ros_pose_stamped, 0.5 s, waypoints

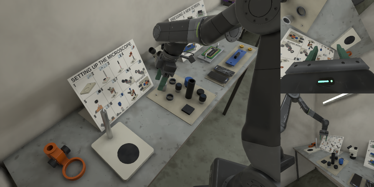R 451 -315 1013, 24 19 -95, -39 91 8, 64. Base. Camera 312 274 1564, 25 -65 -72, -94 -33 -3
pose: {position: {x: 0.4510, y: -0.3150, z: 1.0125}, orientation: {x: -0.193, y: 0.969, z: 0.072, w: 0.139}}
gripper: {position: 0.0645}
base: {forward: 0.0000, left: 0.0000, turn_left: 0.000}

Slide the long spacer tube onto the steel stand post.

pose: {position: {x: 0.3335, y: -0.4572, z: 0.9749}, orientation: {x: -0.284, y: 0.921, z: 0.096, w: 0.249}}
base: {forward: -0.0001, left: 0.0000, turn_left: 0.000}
